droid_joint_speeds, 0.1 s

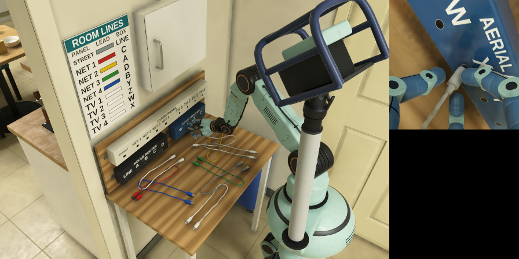R joints 20 51 108 153 45 -110, 632 -155 70, 85 2 -52, 28 -86 43, 23, tips 0 -19 147, 15 9 147, -18 14 146. Torso joints 301. Base. Camera -186 913 1200, 46 -61 -64, -80 -60 -1

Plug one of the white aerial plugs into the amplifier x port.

[0.01, 0.02, 0.04, 0.06, 0.10, -0.05, 0.82, 0.000, 0.000, 0.000, 0.000, 0.000, 0.000, 0.023, -0.015, 0.001, 0.000, 0.000, 0.000, 0.00]
